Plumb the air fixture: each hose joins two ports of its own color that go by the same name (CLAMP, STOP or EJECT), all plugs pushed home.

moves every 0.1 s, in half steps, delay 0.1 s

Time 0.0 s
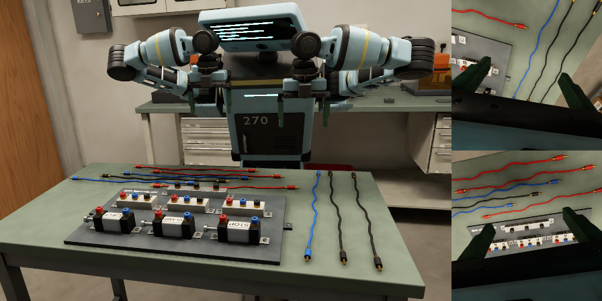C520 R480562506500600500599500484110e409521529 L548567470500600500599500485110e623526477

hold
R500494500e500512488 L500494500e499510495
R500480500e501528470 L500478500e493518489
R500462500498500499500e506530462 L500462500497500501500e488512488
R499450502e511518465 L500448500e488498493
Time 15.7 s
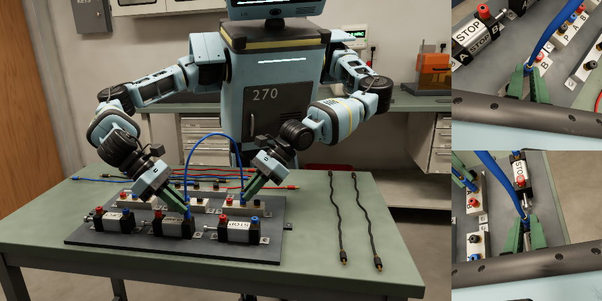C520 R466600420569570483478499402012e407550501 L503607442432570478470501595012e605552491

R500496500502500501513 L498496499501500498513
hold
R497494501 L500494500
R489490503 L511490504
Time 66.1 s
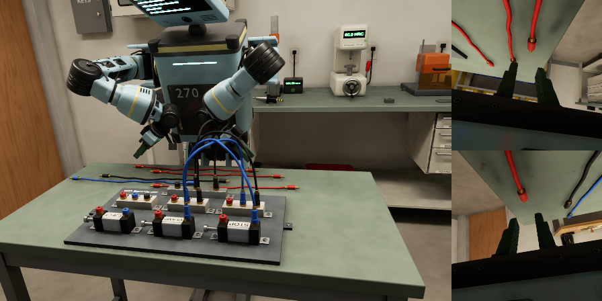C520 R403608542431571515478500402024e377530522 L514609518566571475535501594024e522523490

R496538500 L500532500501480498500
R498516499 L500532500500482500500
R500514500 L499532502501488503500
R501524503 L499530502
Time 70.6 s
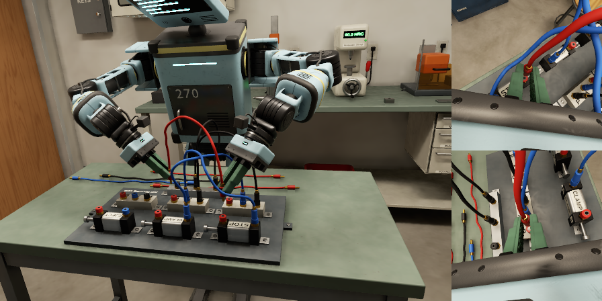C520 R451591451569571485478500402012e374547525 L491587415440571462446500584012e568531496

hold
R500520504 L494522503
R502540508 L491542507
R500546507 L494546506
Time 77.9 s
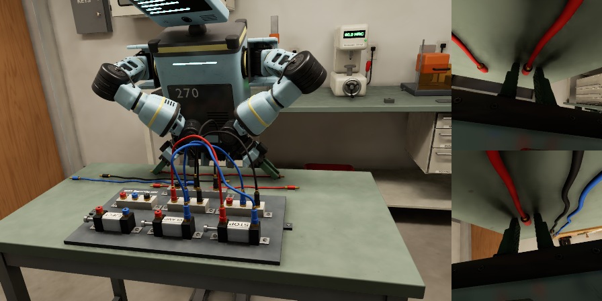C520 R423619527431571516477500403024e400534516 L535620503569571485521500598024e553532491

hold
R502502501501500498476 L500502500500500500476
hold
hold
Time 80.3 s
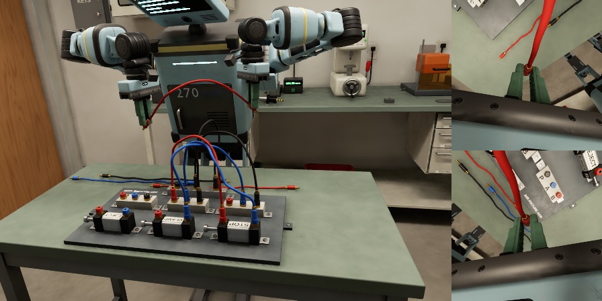C520 R434560475504600497440500420012e374506527 L513556489495600498454500589012e588503516

R527488402481514477500 L458498433483476525500
R527498402479514476500 L457512426483476525500
R528512405478516478500 L460526423483476525500
R528524410477516480500 L462538419481476524500e489516484
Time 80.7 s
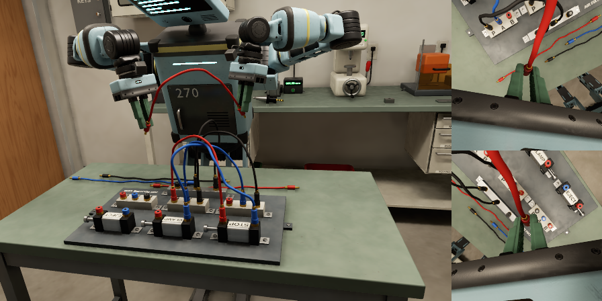C520 R439558454520596482432501427012e380510524 L504556474479596484438500579012e587505514

R526536413477516480500 L465552417480474523500
R522546420477514480500 L469562419478476522500
R515554427477514480500 L476570426476476521500
R511562434476516481500 L483578434474476520500
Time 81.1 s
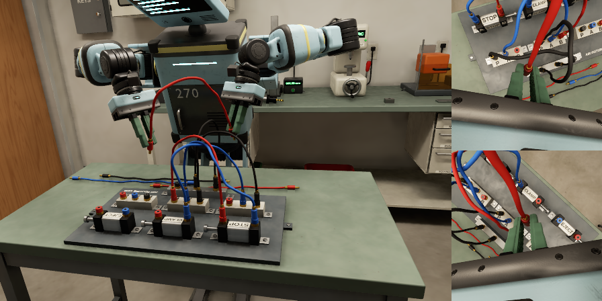C520 R444565436531588465424500435012e385519520 L497567456469588465425500566012e584510509

R506570446475516483500e497548498 L489584445475474518500
R503576455475514483500e493550500 L493586456476476516500
R501574470479512485500 L497580473477480515500
R502562485482510487500 L499568486481484512500
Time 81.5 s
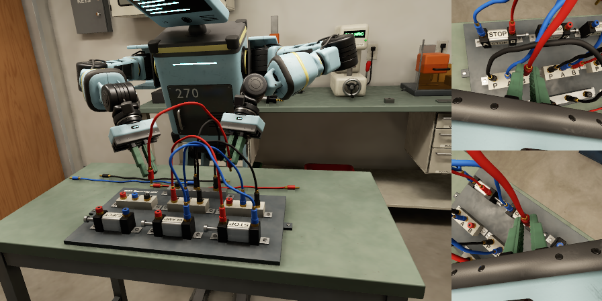C520 R445580424537576446418500443012e385529519 L495585445466576444414500552012e582520505

R502536497491506492500 L500540496489490507500
hold
R501502503500500500500 L500500500
hold
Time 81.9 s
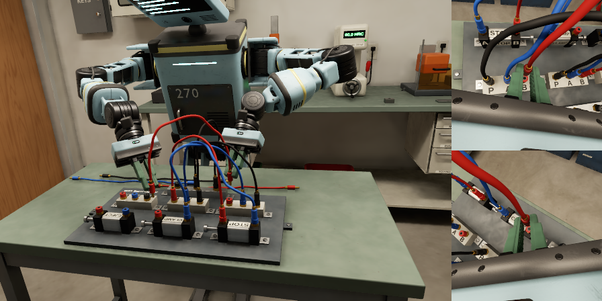C520 R445586423538571440416500446012e384535520 L495592444467570437411500547012e582529505

hold
hold
hold
R503518502 L496520502
R508536502 L491540504e487516490
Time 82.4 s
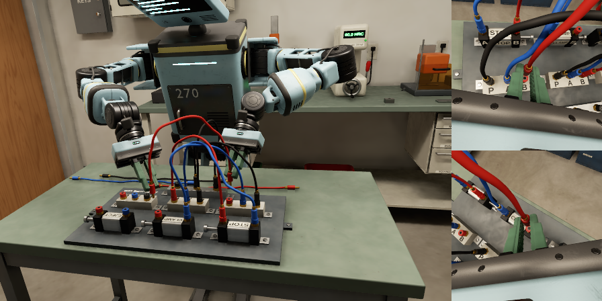C520 R445587423538571441416500446012e384535520 L495592444467570437412500547012e581529505

R508542502 L492544502
R502532501 L496532500
R499522502 L500522500
R502516501 L500516500
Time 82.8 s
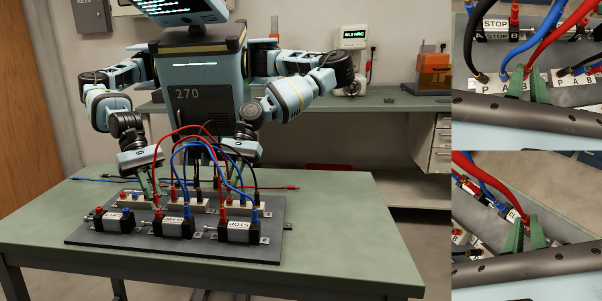C520 R446594424538571441416500446012e385539520 L493600444467571437412500547012e579533503

R500514500 L500514500
R500516500 L500516500
R499518502 L500516500
R499518502 L501518503
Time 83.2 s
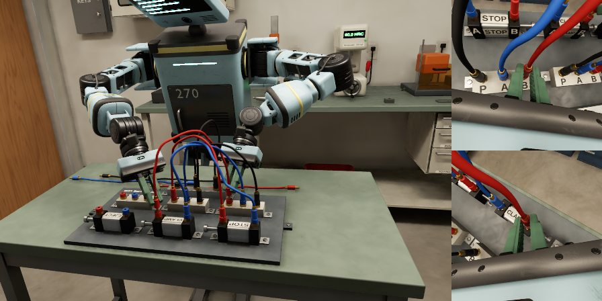C520 R446597424538571440416500446012e385541520 L493603444466570437412500547012e579535503

R499516502 L502518501
L502516501
hold
hold
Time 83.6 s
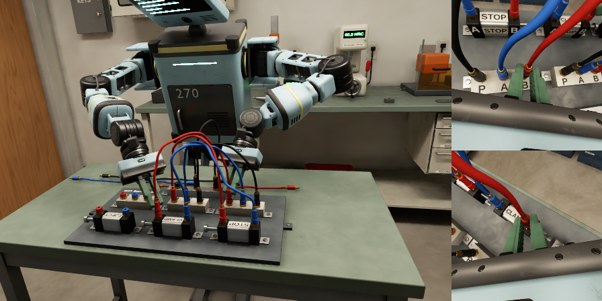C520 R446599424539570440416500446012e386542520 L493604444466569436412500547012e579536503

R497524501505500503500 L503524502506498497500
R497536501507500504500 L503538502508498495500e486504492
R496546502508502507500 L506550501510498494500
R496554502509502508500 L506556501513498494500
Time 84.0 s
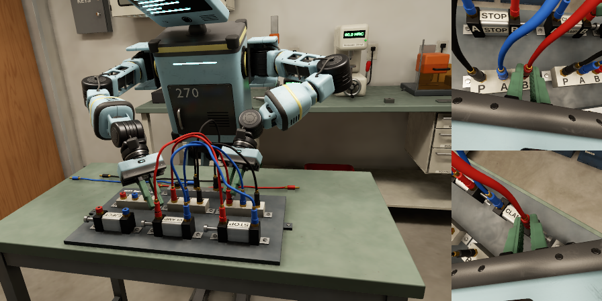C520 R446600424538570440416500446012e387543520 L493605445467569436411500546012e578536503

R496548502510500506500 L508554502
hold
hold
R497532501509500505500 L504532500509500496500
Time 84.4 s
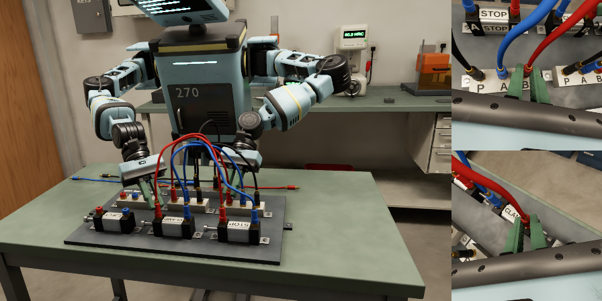C520 R446600424538570439415499447012e388543520 L493606444467569436411500546012e577537502

R497516501507500504500 L503516499508500498500
R498504499506500501500 L503504499505502499500
R498496499504500500513 L501496498503502499513
hold
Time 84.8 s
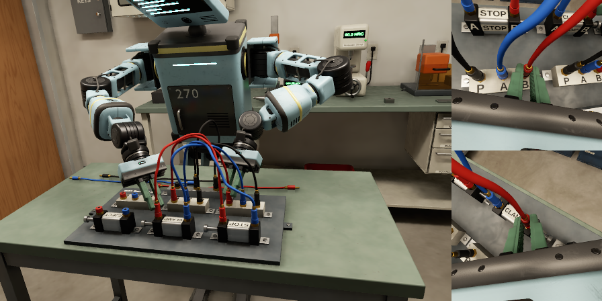C520 R446600424538570440416500446012e386543520 L493606445467570437412500547012e578537503

R500494500 L502494501
R496488511 L505488512
R490478522 L509478519e511480509
R484458523502498501500 L507458520503502499500e516464509
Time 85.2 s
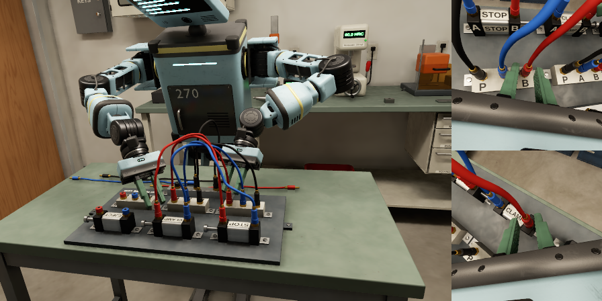C520 R446598425538571440415500447025e385542520 L494603446467570437412500547025e579536503

R483446525505496503500 L502442517506504497500
R474448536513492510500 L499440521515512490500
R467450548520488514500 L496442526520520486500
R461462558523486516500 L495452532524522484500
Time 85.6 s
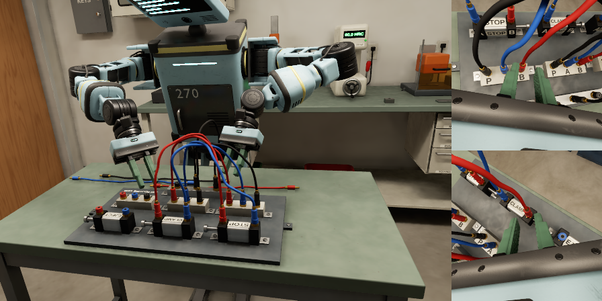C520 R441586432537576446418499443025e377533522 L495591450466576444415500552025e582527505

R455472564525484517505e468458518 L493460535524524484505
R452480567524484519500 L495466536523524481500
R453484568522486518500 L494472538523524481500
R452492569524486519500 L494480538523524481500
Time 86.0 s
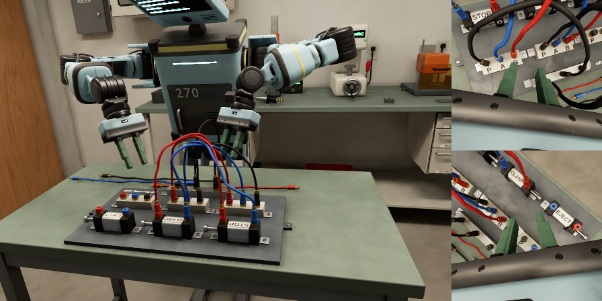C520 R431579446531588463424499435030e369524526 L493582457469588464425501566030e580515505

R451492568523486520500 L494480538521524480500
R452496569520486521500 L495484541519524479500
R452500569520486521500 L496488539518524478500e468472488
R451502568522484522500 L494490538517522475500
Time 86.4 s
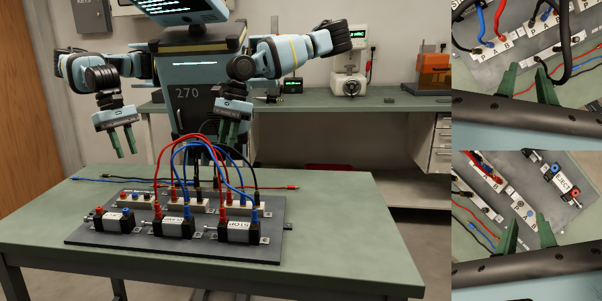C520 R421578461520596480431499427030e363518531 L492577466477596483438500579030e576510503

R451502568520484521500 L495492536517522475500
R451504568519486523500 L495496536514524476500
R452508569519486523500e485478517 L497500537512524475500
R453510568517486522500 L494502538512522475500
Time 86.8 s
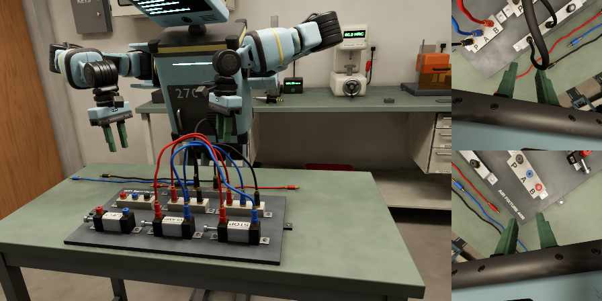C520 R410578475506600495440500420030e358515535 L491576474494600496453500588030e567505500

R451512568516486524500 L494504538512522475500
R451516568515486525500 L494508538511524474500
R452518567515486525500 L495510536509524473500
R454520566515486525500 L495516536507524472500
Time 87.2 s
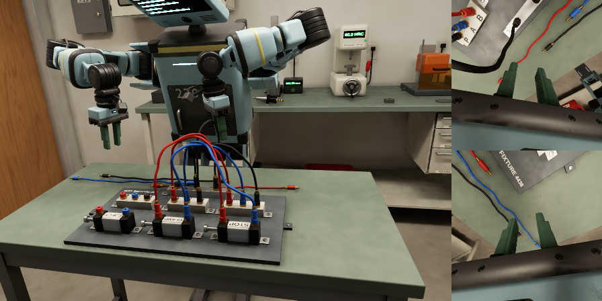C520 R400581490488599506448499414030e354512539 L489576482513599504469500595030e557503497

R454522566515486525500 L495520536507522472500
R454524566514486524500 L495524536506522471500
R454528566513486526500 L496528535505524473500
R455534564513486526500e494502506 L496536535503524472500
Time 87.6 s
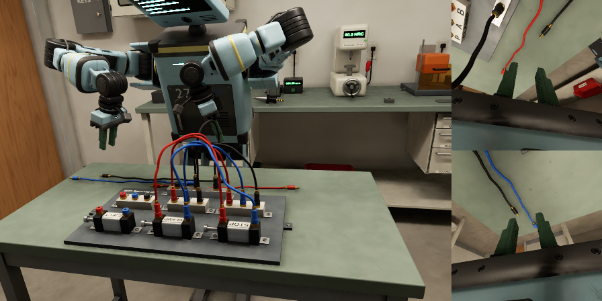C520 R390585505469594514458500409030e351511542 L488581490534594505486500599030e543502494

R457540561513486526500e501506498 L496542535502522473500
R460546556510486527500 L495554532500522472500
R465554551510486527500 L495564527500524472500e416534497
R470558543508486526500 L496572523498524471500e414542500
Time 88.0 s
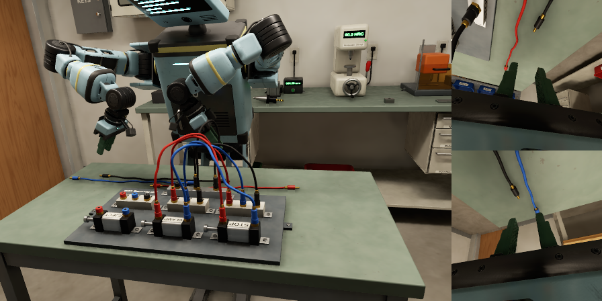C520 R381594517449584517468500405030e350513543 L487591497554584498503500600030e528506492

R479558532508488526500 L497578517496522475500e416552504
R489554519507488523500 L498574511497520477500
R496540507505490519500 L500556504497516482500
R501522503 L502530501497510489500
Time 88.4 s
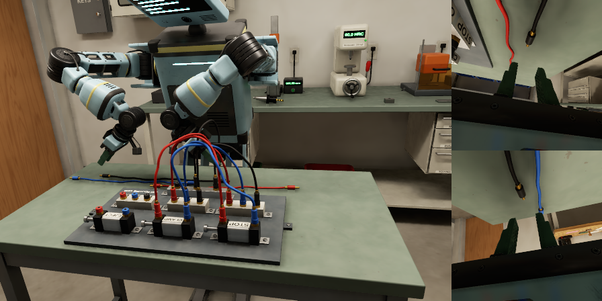C520 R377606523433573516477500403030e355520536 L487606500567573487519500598030e510517493

R501508503501498503500 L500510500
hold
hold
R495528501500502500494 L502526497502498501494
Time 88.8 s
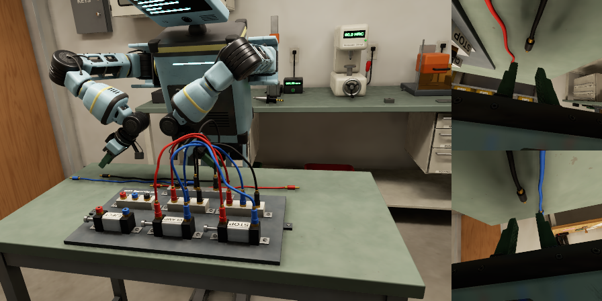C520 R377608524431571515478500402030e357523534 L487609500569570484522500598030e506520493

R492552502 L503550495
R494554503 L502552497500498500500
R497536501 L502536497
R502524501 L502524501
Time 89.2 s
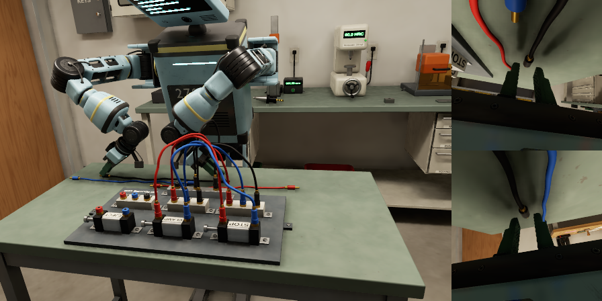C520 R375617524431570516477500403024e358528533 L487617499569571486521500598024e505526493

R502516501 L500518500
R500508500 L500510500
R500504500
R500504500500500500476 L499500502500500500476
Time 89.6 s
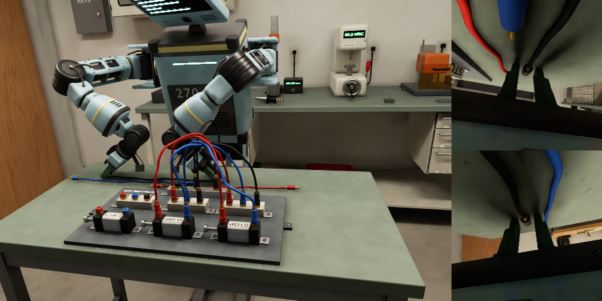C520 R376619524431570516478500403024e359531533 L487620499569571485521500598024e504529493

hold
L500500500
hold
R502500501499500497500 L498498499
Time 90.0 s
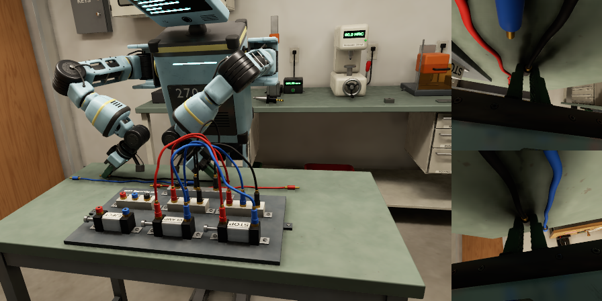C520 R376619524430570516478500403012e359531532 L487620499569571485521500598012e504529493

R511484497498500492500 L496482500500496507500
R518466492497500485500 L491464499504490514500
R520454489496500479500 L495454497504482521500
R516456489494500475500 L499458497504478525500
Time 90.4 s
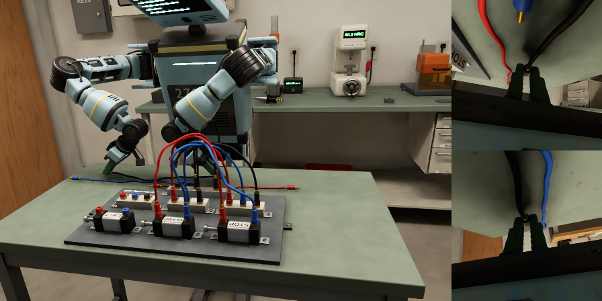C520 R378615523436576514478500403012e357528534 L486615499565575490516500599012e507526492

R514458485493500473500 L499458495503476530500
R513460482494500471500 L498460492502474532500
R517462480494500471500e468470539 L498462492501474531500
R519464476494500471500 L496466491500476528500
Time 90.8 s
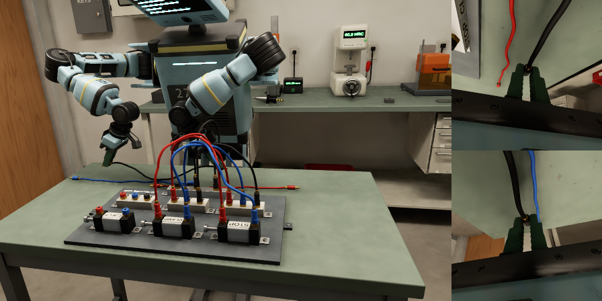C520 R382606520453588510478500403012e349520542 L486606498547588501497500600012e523517490

R522466471494500471500 L494466490497476528500
R522466467494500471500 L492468490494476529500e563474507
R524468463494500471500 L490470489494476529500
R524472459494500471500 L490472489495476527500
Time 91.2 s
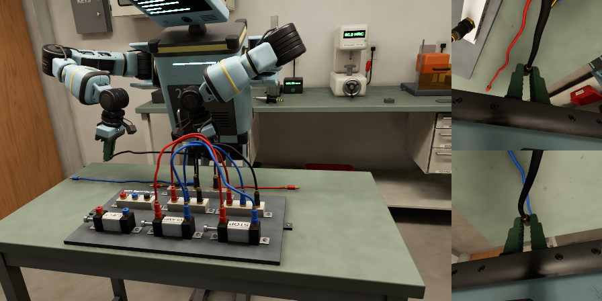C520 R386598513473596506478500402012e344516549 L485599496527596505479501598012e537512491

R526476455494500471500 L490476489493476528500
R528476452493500473500 L487476487491476527500
R530478448493500473500 L484478488491476527500
R532482445494500471500 L483482490488476528500
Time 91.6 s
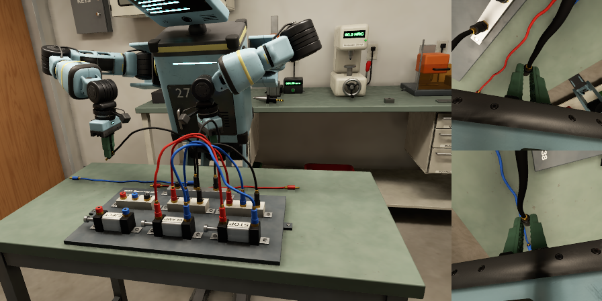C520 R392593503494600501478500402012e342516552 L482594493505600502462500592012e549510493

R534484441492500470500 L482484492487476527500
R536484438492500470500 L479486492487476527500
R539486434494500471500 L476488490485476526500
R541490434494500471500e518514473 L474490489484476523500
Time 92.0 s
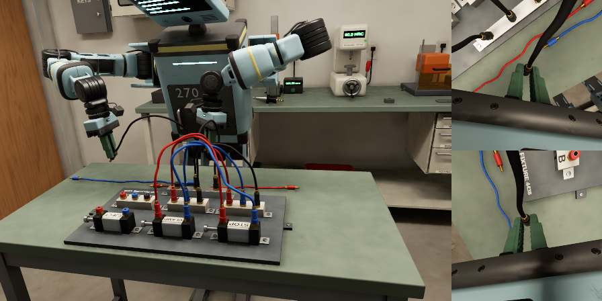C520 R400589490516599497478500402012e342519550 L478590491486599491446500584012e557510495

R544492433491500472500 L469492489482476522500e503498499
R547492432491502472500 L467494490481476524500e495504497
R550496434494500471500 L463496488480476523500e483510493
R555498435494500471500 L459498483481474521500
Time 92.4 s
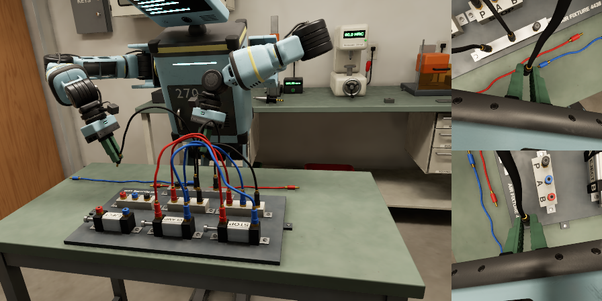C520 R410587476537593492478500402012e347523544 L471589489472593474432500573012e558510495

R557502438494500471500 L456502476479474520500
R559502444492500470500 L454504468477476519500
R559506451492502470500 L452508463475476518500
R555510458493502473500 L454510459475476518500
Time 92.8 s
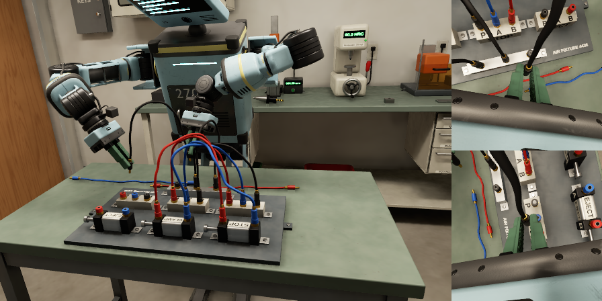C520 R422588463556582488478501402012e354532536 L461589483466582454419500559012e551515492

R541514466494500475500 L465514465479478516500e455536490
R529516475493500480500 L478516473482482510500
R515510486 L490512485490490506500
hold
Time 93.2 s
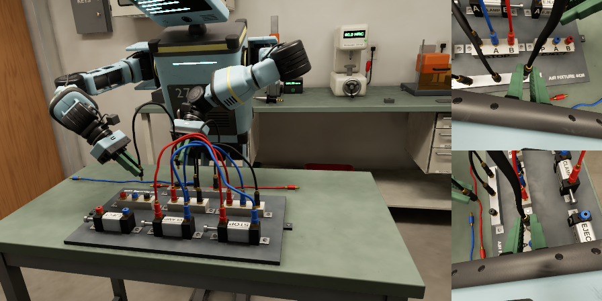C520 R430591456569571485478500402012e359541533 L455592476467571438412500547012e542523489

R500498500500500500500
hold
hold
hold
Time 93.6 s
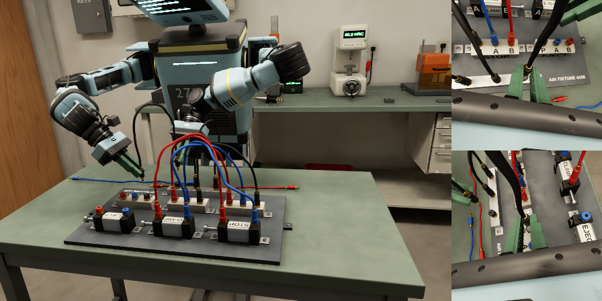C520 R431591456569571485478500402012e360542533 L455593476467571437411500546012e541524489

R502522504 L494520499
R505542508 L488538500
R505546508 L490542501
R501532503 L496532500e489518498
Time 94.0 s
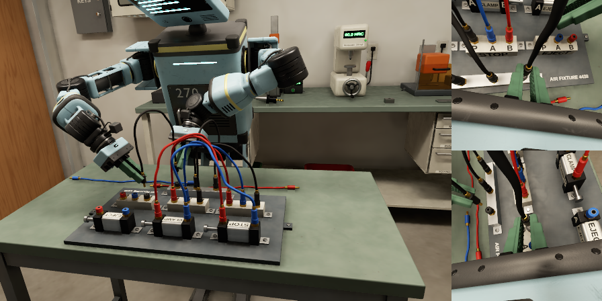C520 R431597457569571485478500402012e360544533 L453598476467571438411500546012e539528489

R500524500 L500524500
R502516501 L500516500
R502512501 L500512500
R499516502 L500516500
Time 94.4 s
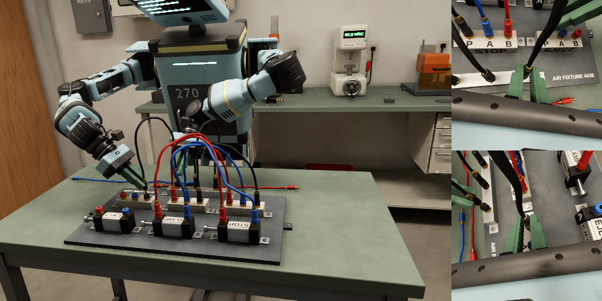C520 R431601457569571485478500402012e361547533 L453602476467571437411500546012e538531489

R497518501 L500518500
R498516499 L501518503
R498516499 L501518503
hold
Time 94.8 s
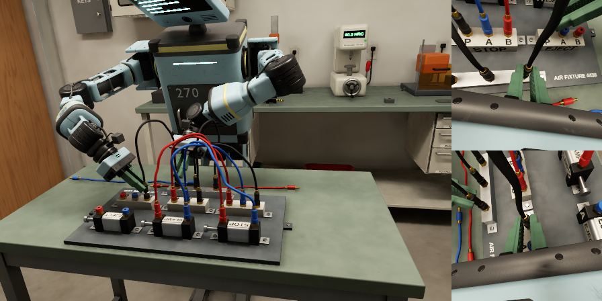C520 R431604457569570484478500402012e361549534 L453604476467570436411500546012e538533489

hold
R497524501502500504500 L502524501505500496500
R496538502503500506500 L504538500508500495500
R496548502504500509500 L507546500510500494500e496514500
R495556504506500510500 L507550500511500493500e494512499
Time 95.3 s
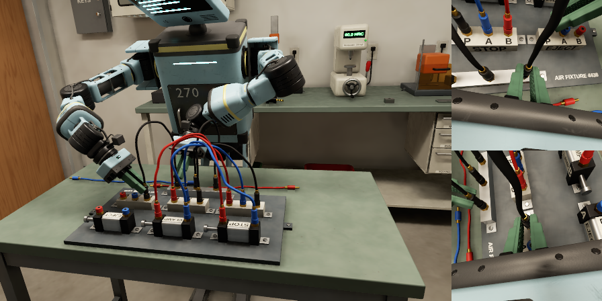C520 R431604457569570484478499402012e362550533 L453605476467569436411500546012e537534489

R495550504 L507548500
hold
hold
L507546500514500492500
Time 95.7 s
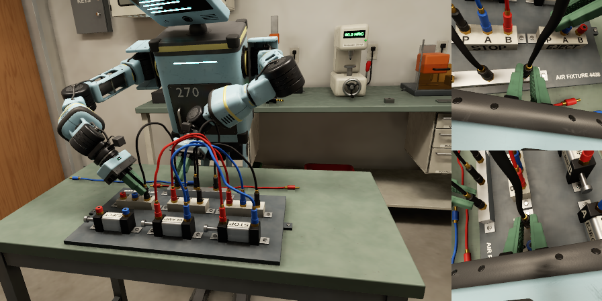C520 R431605457569571483478499403012e363550533 L453606476467569436411500546012e537535489

hold
hold
R496532502505498508500 L505528499509500493500
R497516501504498505500e499492497 L503514499508500495500
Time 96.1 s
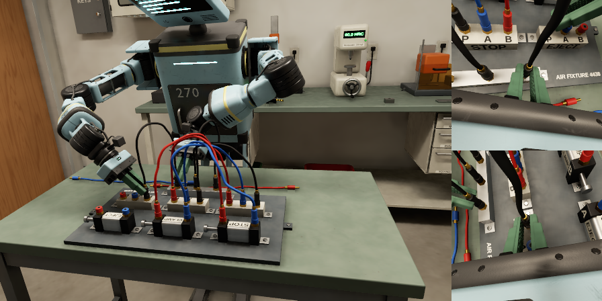C520 R431605457569570483478499403012e362551533 L453607476467569436411500546012e537535489

R498506499503500502500e498488499 L501504498505500496500
R500498500502500501513 L500496500503500499513
hold
R498496499
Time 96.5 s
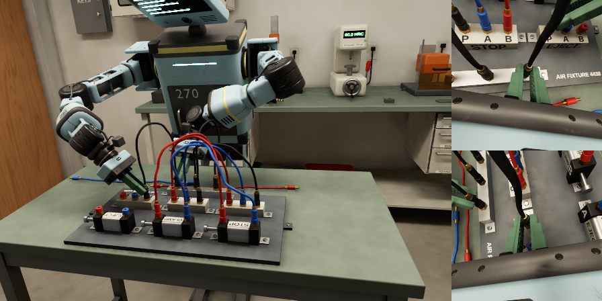C520 R431605457569570484478500402016e361550533 L453607476467570437411500546013e537535489

R489490503 L506490510
R478482506 L509480519
R478472510501500503500 L509458517504502498500e509464501
R484466516501500505500 L506440513506504497500e513444501
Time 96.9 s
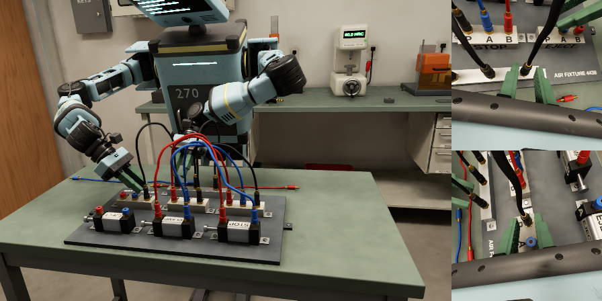C520 R429602458569571484478500402025e360547534 L454603478467570437411500546025e538533489

R481460528505498515500 L505430512512512491500
R472458539507498523500 L506430517520520486500
R465458547507498527500 L506432522524522484500
R460462553507498527505 L508440526524522484505e522428518
